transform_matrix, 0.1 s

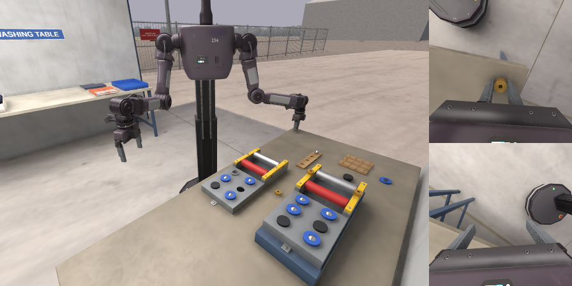R 490 -392 166, 0 0 -100, -93 38 0, 110. L 80 637 20, 0 0 -100, -66 75 0, 27. Base. Camera 1286 -141 619, -87 13 -48, 15 99 0
right matrix: -0.377 -0.926 -0.001 0.490 -0.926 0.377 0.001 -0.392 -0.001 0.001 -1.000 0.166; gripper: 0.110
left matrix: -0.750 -0.662 0.002 0.080 -0.662 0.750 0.000 0.637 -0.002 -0.002 -1.000 0.020; gripper: 0.027
base: 0.000 0.000 0.000

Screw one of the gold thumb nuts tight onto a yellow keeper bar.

right matrix: -0.377 -0.926 -0.001 0.490 -0.926 0.377 0.002 -0.392 -0.002 0.002 -1.000 0.166
left matrix: -0.778 -0.628 0.001 0.093 -0.628 0.778 -0.001 0.628 0.000 -0.002 -1.000 0.054; gripper: 0.016
